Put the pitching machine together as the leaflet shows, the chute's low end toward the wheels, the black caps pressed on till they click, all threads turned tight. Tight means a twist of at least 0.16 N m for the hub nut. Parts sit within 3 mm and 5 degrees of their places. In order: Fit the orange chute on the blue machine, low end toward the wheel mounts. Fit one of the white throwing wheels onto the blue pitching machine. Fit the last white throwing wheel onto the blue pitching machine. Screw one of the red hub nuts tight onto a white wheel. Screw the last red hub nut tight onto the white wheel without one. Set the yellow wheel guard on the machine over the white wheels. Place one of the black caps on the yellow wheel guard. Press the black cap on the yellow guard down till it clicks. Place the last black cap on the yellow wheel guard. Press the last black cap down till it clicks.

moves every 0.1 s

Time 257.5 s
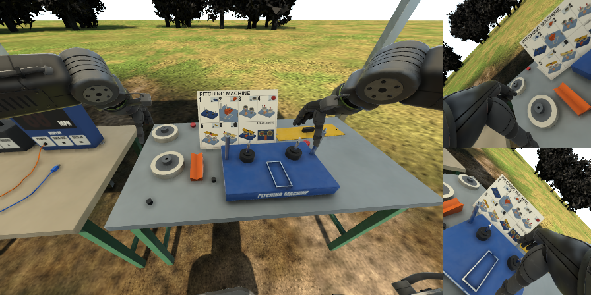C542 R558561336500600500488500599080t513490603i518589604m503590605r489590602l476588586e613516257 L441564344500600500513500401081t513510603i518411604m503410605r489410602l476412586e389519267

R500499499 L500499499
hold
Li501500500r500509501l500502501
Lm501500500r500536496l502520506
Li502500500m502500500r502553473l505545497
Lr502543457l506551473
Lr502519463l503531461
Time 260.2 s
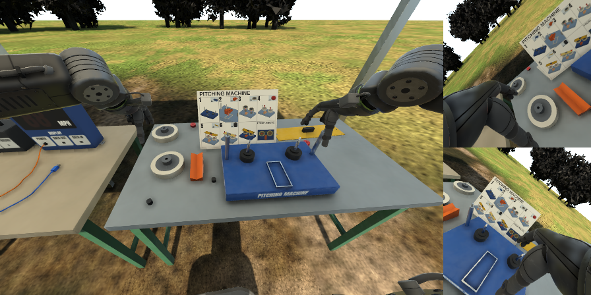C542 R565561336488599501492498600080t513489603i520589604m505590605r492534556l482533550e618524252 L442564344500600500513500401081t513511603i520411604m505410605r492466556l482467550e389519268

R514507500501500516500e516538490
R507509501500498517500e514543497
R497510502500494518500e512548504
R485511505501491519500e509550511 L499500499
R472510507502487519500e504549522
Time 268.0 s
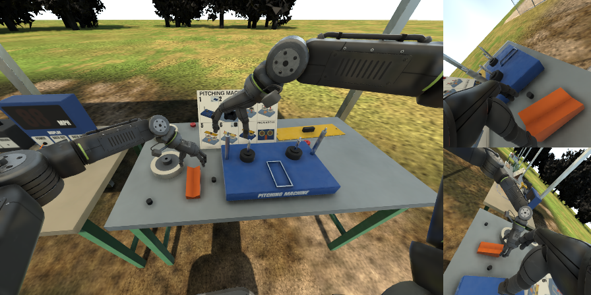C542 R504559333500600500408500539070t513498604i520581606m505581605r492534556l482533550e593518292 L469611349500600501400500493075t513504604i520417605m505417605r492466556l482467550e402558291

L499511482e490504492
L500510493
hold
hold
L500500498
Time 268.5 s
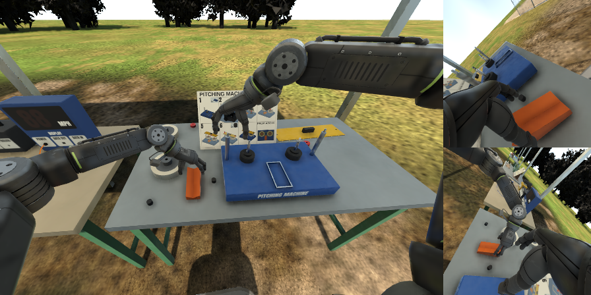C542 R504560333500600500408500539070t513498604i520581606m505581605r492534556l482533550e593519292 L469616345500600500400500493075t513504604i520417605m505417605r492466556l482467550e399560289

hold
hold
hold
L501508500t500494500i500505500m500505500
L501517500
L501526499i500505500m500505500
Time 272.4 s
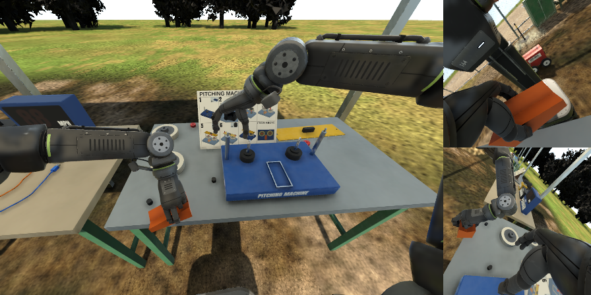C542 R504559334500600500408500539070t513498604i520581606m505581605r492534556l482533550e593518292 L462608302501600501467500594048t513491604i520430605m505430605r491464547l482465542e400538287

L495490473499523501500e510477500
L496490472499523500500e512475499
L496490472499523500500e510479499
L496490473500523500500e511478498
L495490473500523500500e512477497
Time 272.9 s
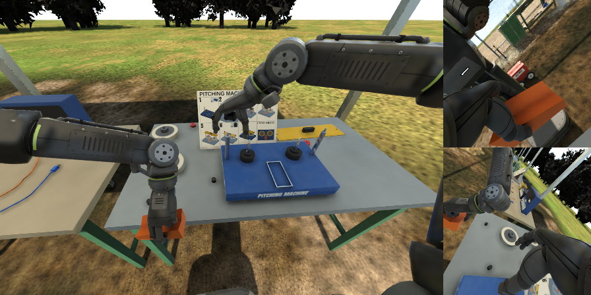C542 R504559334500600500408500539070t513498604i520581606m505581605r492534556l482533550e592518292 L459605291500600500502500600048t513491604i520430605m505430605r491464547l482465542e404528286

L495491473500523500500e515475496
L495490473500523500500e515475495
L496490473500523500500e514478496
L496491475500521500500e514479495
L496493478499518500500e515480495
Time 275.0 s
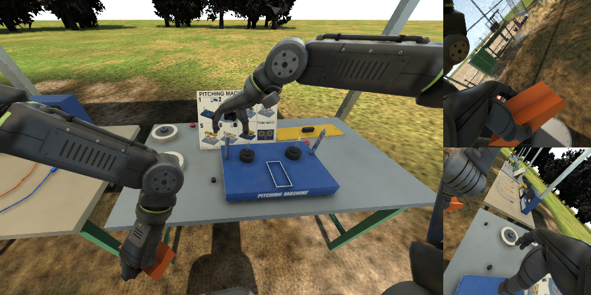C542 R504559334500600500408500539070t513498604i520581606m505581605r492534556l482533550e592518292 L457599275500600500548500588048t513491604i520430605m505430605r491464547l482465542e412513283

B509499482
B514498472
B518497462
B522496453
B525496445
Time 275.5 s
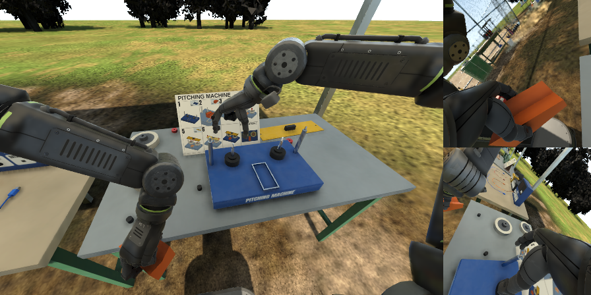C542 R504559334500600500408500539070t513498604i520581606m505581605r492534556l482533550e591518293 L457599275500600500548500587048t513491604i520430605m505430605r491464547l482465542e411513280

B529495438
B532494432
B534493427
B536493423
B538493419
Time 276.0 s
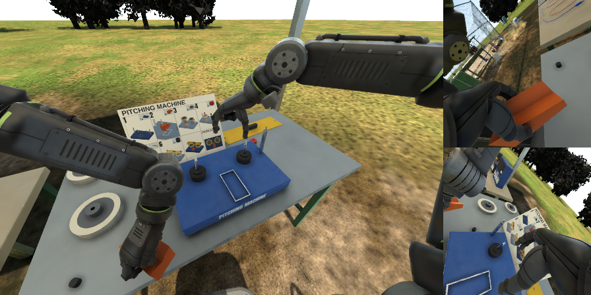C542 R504559334500600500408500539070t513498604i520581606m505581605r492534556l482533550e590518293 L457599275500600500548500588048t513491604i520430605m505430605r491464547l482465542e411513278

B538492417
B538492417
B538492418
B538493420
B536493423
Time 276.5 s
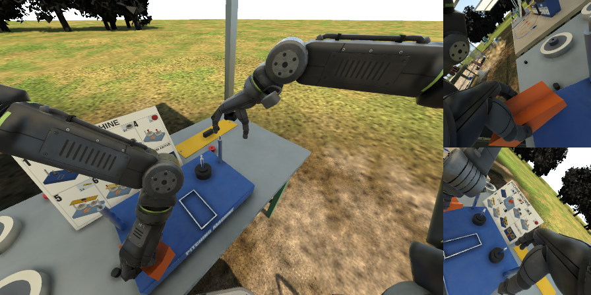C542 R504559334500600500408500539070t513498604i520581606m505581605r492534556l482533550e590518293 L457599275500600500548500588048t513491604i520430605m505430605r491464547l482465542e411513278

B534493428
B531494433
B528495439
B525496446
B522496455
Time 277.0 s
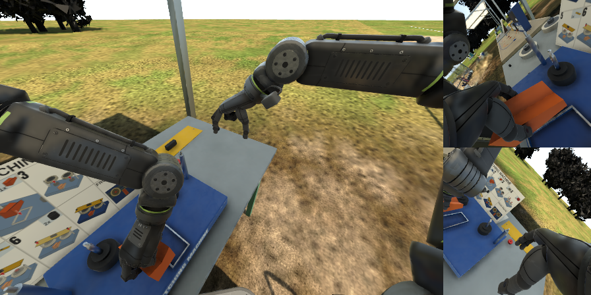C542 R504559333500600500408500539070t513498604i520581606m505581605r492534556l482533550e591518292 L456599275500600500548500588048t513491604i520430605m505430605r491464547l482465542e411513280

B517497464
B512498473
B508499482
hold
hold
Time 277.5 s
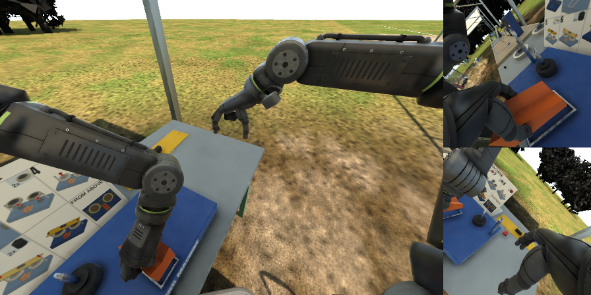C542 R504559333500600500408500539070t513498604i520581606m505581605r492534556l482533550e592518292 L456599274500600500548500588048t513491604i520430605m505430605r491464547l482465542e412513283

hold
hold
hold
L499505500
L498510499
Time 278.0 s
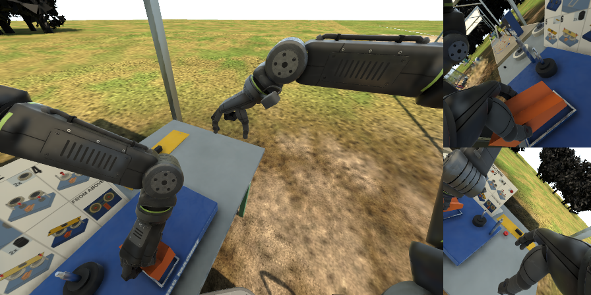C542 R504559334500600500408500539070t513498604i520581606m505581605r492534556l482533550e592518292 L456600275500600500548500588048t513491604i520430605m505430605r491464547l482465542e412513283

L496515498
L496517498
L496515499
L497512499e503505505
hold
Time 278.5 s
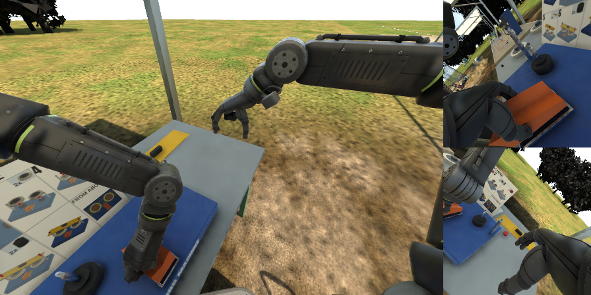C542 R504559334500600500408500539070t513498604i520581606m505581605r492534556l482533550e592518292 L455607275500600500548500588048t513491604i520430605m505430605r491464547l482465542e413517286

hold
L500500499
L500500499500499500500
hold
hold
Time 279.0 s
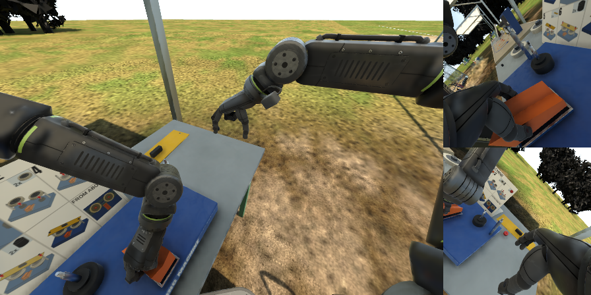C542 R504559334500600500408500539070t513498604i520581606m505581605r492534556l482533550e592518292 L455607275500600500548500588048t513491604i520430605m505430605r491464547l482465542e413517286

hold
L500500499501500501500
L500502499
L501505499502500502500
L501506498
L501506499
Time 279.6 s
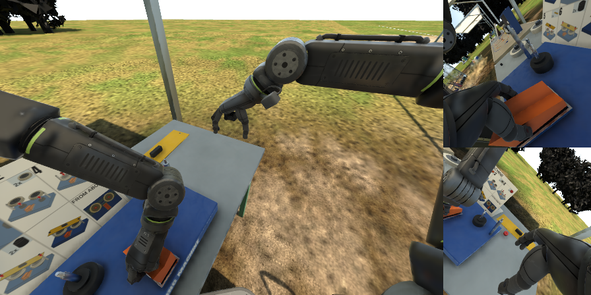C542 R504559334500600500408500539070t513498604i520581606m505581605r492534556l482533550e592518292 L455609275498600501548500588048t513491604i520430605m505430605r491464547l482465542e415517288

L500506499
L500506499
L500507499
L500506499
L500506499
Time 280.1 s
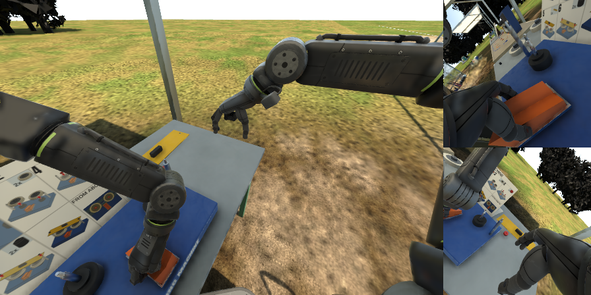C542 R504559334500600500408500539070t513498604i520581606m505581605r492534556l482533550e592518292 L455612275498600501548500588048t513491604i520430605m505430605r491464547l482465542e416519289

L500504499
L500503499
hold
hold
R496497498500502500500 L499501499t502474495i499513498m500513497
R492497497500504500500 L499502499t501490499i499505499m500505499
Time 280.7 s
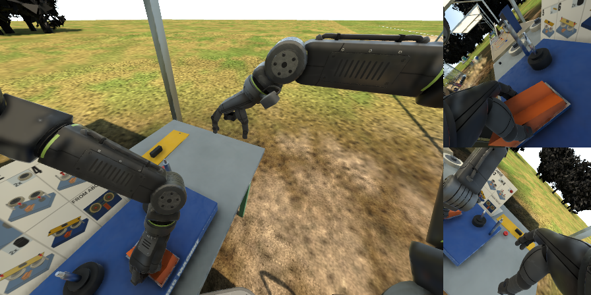C542 R504559334500600500408500540070t513498604i520581606m505581605r492534556l482533550e592518292 L455613275498600501548500588048t513491604i520430605m505430605r491464547l482465542e416520290

R481507495500509500500 Lt500501500i500499500m500499500
R472521494500513500500 Lt500501500m500499500
R470532493500515500500 Lt500501500i500498500m500498500
R473535494501513500500e472485506 L499499499t500501500i500498500m500498500
R483529495501509500500e479490505 L500492499t500505500i500495500m500495500r500500501l500500501e499493496
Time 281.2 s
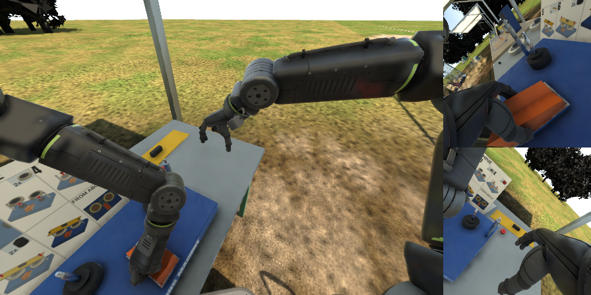C542 R493569332500600500417500556070t513498604i520581606m505581605r492534556l482533550e584512294 L455613275498600501548500588055t513494604i520427605m505427605r491464547l482465542e416520290

R491521496e487495504 L500482499500498500500t500510499i500490500m500490500r500500503l500501503e495488491
R497511497e495499503 L498472502501493500500t500509500i500492500m500492500r501503504l501503503e486483483
L496466505500486500500t500505500i500497500m500497500r500501505l500501503e477484477
L493468507500481499500t500501500l501502503e473487474
L492473508500478499500t500499500r500500503e474491476
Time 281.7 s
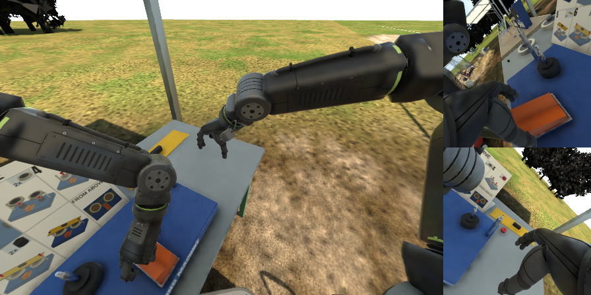C542 R492574331500600500418500558070t513498604i520581606m505581605r492534556l482533550e580511295 L453601277499600502532499595071t513503604i520419605m505419605r491466553l482467547e409514282

L492479509500477500500r500501502l501501502e476495479
L492483509500477500500r500500502e478498480
L492485509500477500500l500500501e480499481
R501499499 L492487509501477500500l500500501e481500481
L492487509501477500500r500500501e482500482
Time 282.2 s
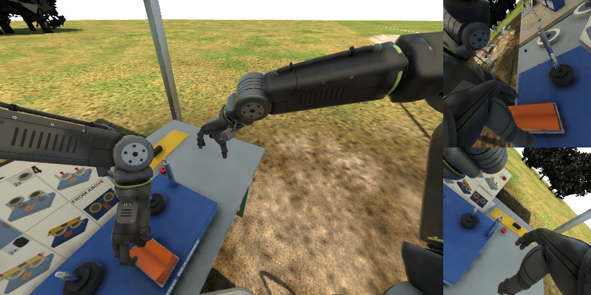C542 R492573331500600500418500558070t513498604i520581606m505581605r492534556l482533550e580511295 L450594281499600502497498600070t513502604i520419605m505420605r492466555l482468549e399513273

L492489508500477500500e482502483
L492489509500477500500l500499501e478509484
L492491508500477500500e477513484
L492491509500477500500e478514484
L492491508500477500500e478516483
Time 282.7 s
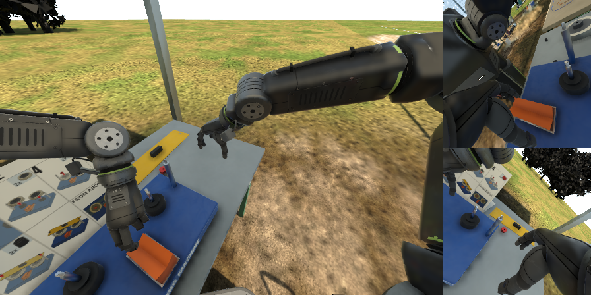C542 R492573331500600500418500558070t513498604i520581606m505581605r492534556l482533550e580511295 L446590285499600501463498593070t513502604i520419605m505420605r492466556l482467550e390516266

L492491509500477500500e479517484
L492491509501477499500e479519483
L492492509501477499500e482516483
L492492509501477500500e483516483
L491491510500477500500e485516484
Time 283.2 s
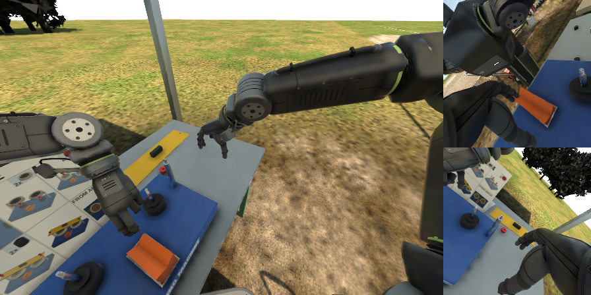C542 R492574331500600500418500558070t513498604i520581606m505581605r492534556l482533550e581511295 L443586290499600502433498574070t513502604i520419605m505420605r492466556l482467550e381524258

L491490510500477500500e487515484
L491490510500477500500e487516484
L491489511500477500500e489514485
L490489512500477500500e491511486
L489489513500477500500
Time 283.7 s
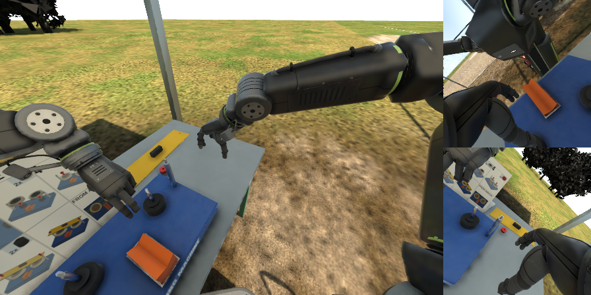C542 R492573331500600500418500558070t513498604i520581606m505581605r492534556l482533550e581511295 L438582295499600501411499546070t513502604i520419605m505420605r492466556l482467550e376530251

L489488513501477500500
L488487514500477500500e493511488
L487485515500477499500e494510489
L485484517500477499500e496506490
L482482520501477500500
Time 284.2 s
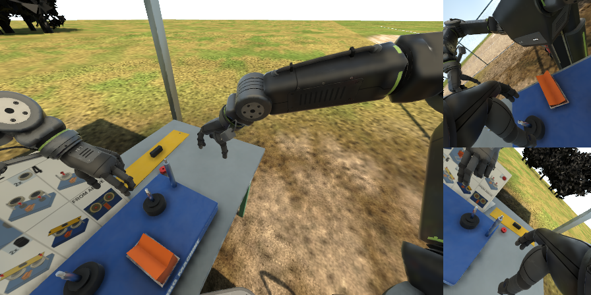C542 R492573331500600500418500558070t513498604i520581606m505581605r492534556l482533550e581511295 L432576302500600500401500512070t513502604i520419605m505420605r492466556l482467550e373534245

L480479524500477500500
L475474530500478500500
L470470535500479500500
L469469536500481500500e507485510
L472471533500484500500
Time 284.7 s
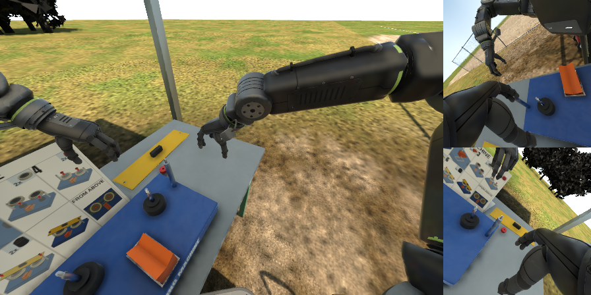C542 R492573331500600500418500558070t513498604i520581606m505581605r492534556l482533550e581511295 L420564317501600500402500480070t513502604i520419605m505420605r492466556l482467550e374531245

L479478525500489501500
L486485517501493501500
L493492508
hold
hold
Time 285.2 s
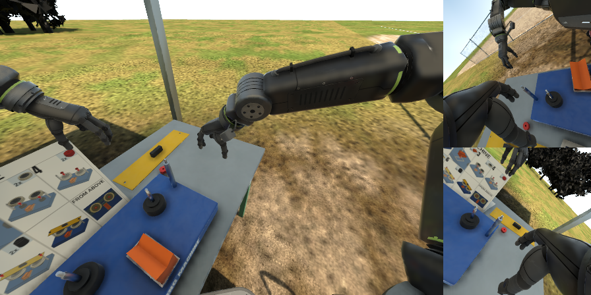C542 R492573331500600500418500558070t513498604i520581606m505581605r492534556l482533550e581511295 L415559323500600500404500472070t513502604i520419605m505420605r492466556l482467550e376528248

hold
L502499499
hold
L502499499500499500500
R501500500 L503499499
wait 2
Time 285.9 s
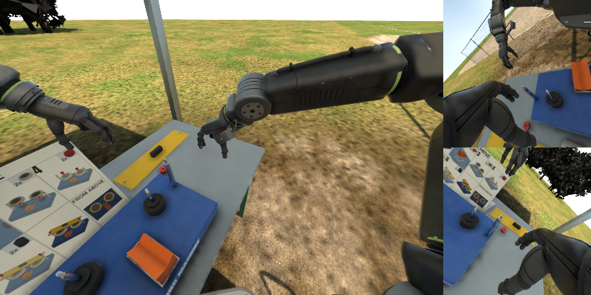C542 R492574332500600500418500558070t513498604i520581606m505581605r492534556l482533550e581511296 L416559323500600500404500471070t513502604i520419605m505420605r492466556l482467550e376528248

hold
L501499499
B500501504
B499502512
B499503521
R500499498 B498505529
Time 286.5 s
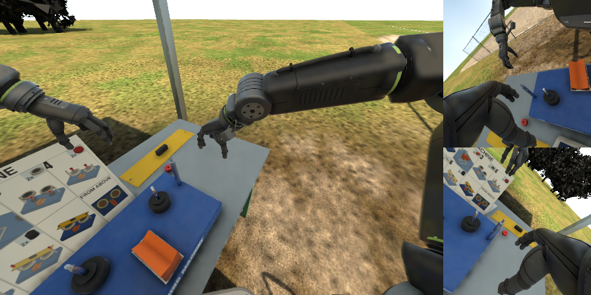C542 R492574332500600500418500558070t513498604i520581606m505581605r492534556l482533550e581511295 L416559323500600500404500471070t513502604i520419605m505420605r492466556l482467550e376528249

B498507537
B497508545
B497509553
B496510559
B496511565
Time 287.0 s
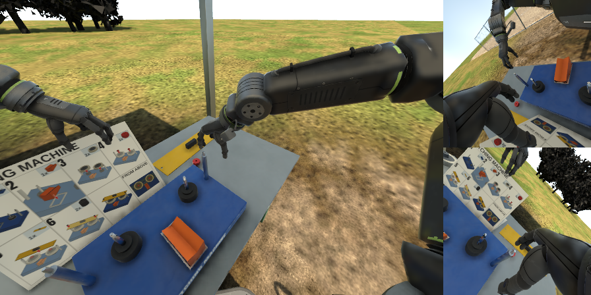C542 R492574331500600500418500558070t513498604i520581606m505581605r492534556l482533550e583511294 L416559323500600500404500471070t513502604i520419605m505420605r492466556l482467550e377528251

B495512570
B495513575
B494513578
B494514581
B494514583
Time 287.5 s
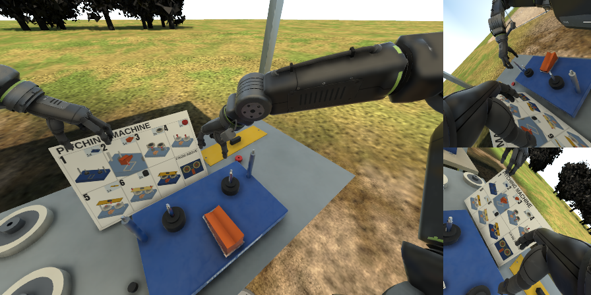C542 R492574331500600500418500558070t513498604i520581606m505581605r492534556l482533550e584511293 L416559323500600500404500471070t513502604i520419605m505420605r492466556l482467550e378528252

B494514585
B494514585
B495514584
B495514581
B494514579
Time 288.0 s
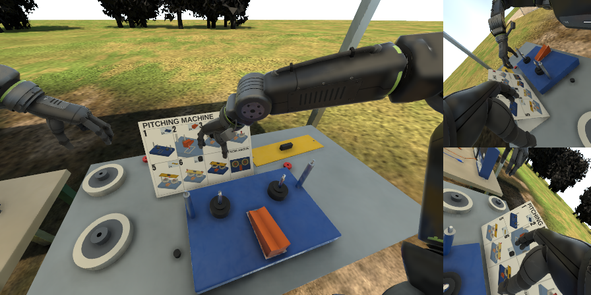C542 R492574331500600500418500558070t513498604i520581606m505581605r492534556l482533550e584511293 L416559323500600500404500471070t513502604i520419605m505420605r492466556l482467550e378528252

B494513576
B495512572
B496511566
B496510560
B497509554
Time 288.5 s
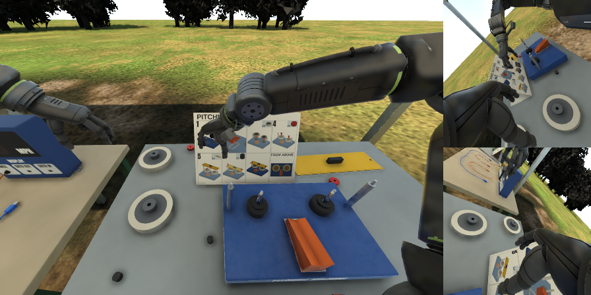C542 R492574332500600500418500558070t513498604i520581606m505581605r492534556l482533550e583511294 L416559323500600500404500471070t513502604i520419605m505420605r492466556l482467550e377528251

B497508547
B498507539
B498505531
B499504523
B499503515
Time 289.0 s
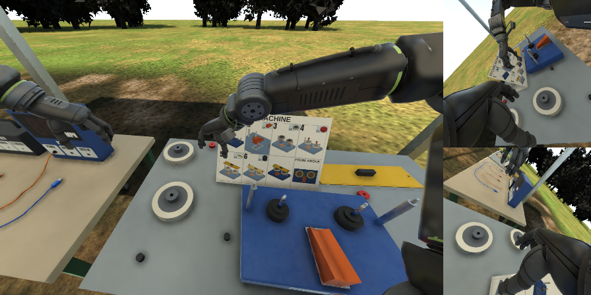C542 R492574332501600500418500558070t513498604i520581606m505581605r492534556l482533550e581511296 L416559323500600500404500471070t513502604i520419605m505420605r492466556l482467550e376528248

hold
hold
hold
hold
hold
hold
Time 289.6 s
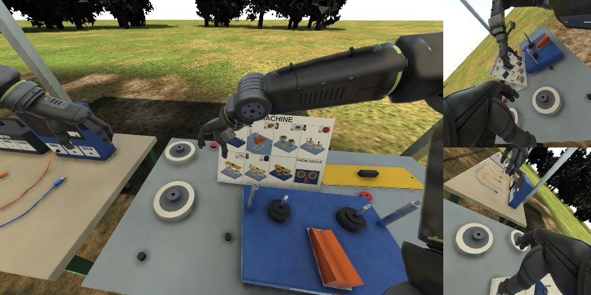C542 R492574332500600500418500558070t513498604i520581606m505581605r492534556l482533550e581511295 L416559323500600500404500471070t513502604i520419605m505420605r492466556l482467550e376528248

R496504498500502500500
R490511497500505500500
R479522495500511500500
R469531493500516500500
R462538491500519500500
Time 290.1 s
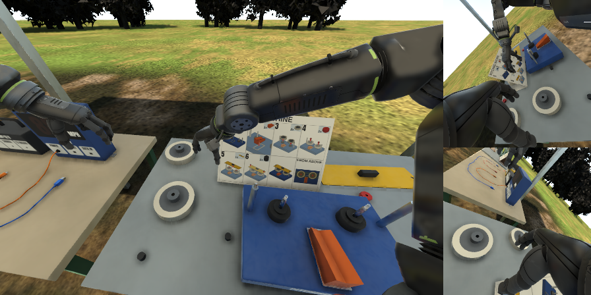C542 R486580331501600500425501566070t513498604i520581606m505581605r492534556l482533550e571509298 L416559323500600500404500471070t513502604i520419605m505420605r492466556l482467550e376528248

R459541491501520501500
R458542491501521501500e441522524
R458543491501521501500e447542530
R458543490501521501500e450555531
R459543491501521501500e447552522
